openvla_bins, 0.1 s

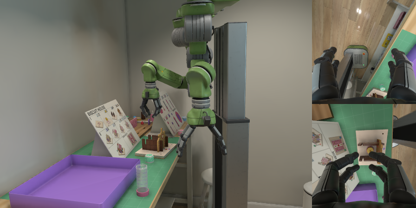R -27 57 1476, 2 97 22, 92 7 -39, 23, tips 18 -19 146, 18 20 146, -18 20 146, -18 -20 146. L 153 158 902, 3 99 17, -100 4 -4, 126, tips 18 74 147, 18 -74 147, -18 -74 147, -18 74 147. Base. Camera 496, -3 -99 -16

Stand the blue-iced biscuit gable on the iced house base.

114 119 138 131 127 129 47 128 128 128 128 128 128 128 128 128 128 128 128 128 128 128 128 128 128 255 128 128 128 128 128 128 128 128 128 128 128 128 128 128 128
